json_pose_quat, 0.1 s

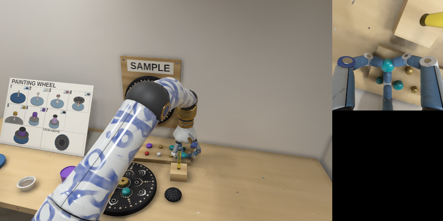R 637 -47 821, -1 0 -100, -17 99 0, 22, tips 0 -19 131, 16 9 131, -17 9 131. Base. Camera -44 -263 1377, 82 36 -44, 41 -91 1
{"arm": {"position": [0.637, -0.047, 0.821], "rotation": [0.005, 0.083, -0.997, -0.001], "gripper": 0.022, "thumb": [0.000, -0.019, 0.131], "index": [0.016, 0.009, 0.131], "middle": [-0.017, 0.009, 0.131]}, "base": [0.000, 0.000, 0.000]}

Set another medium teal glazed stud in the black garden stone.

{"arm": {"position": [0.637, -0.046, 0.833], "gripper": 0.007, "thumb": [0.000, -0.013, 0.128], "index": [0.007, 0.004, 0.126], "middle": [-0.008, 0.004, 0.126]}}
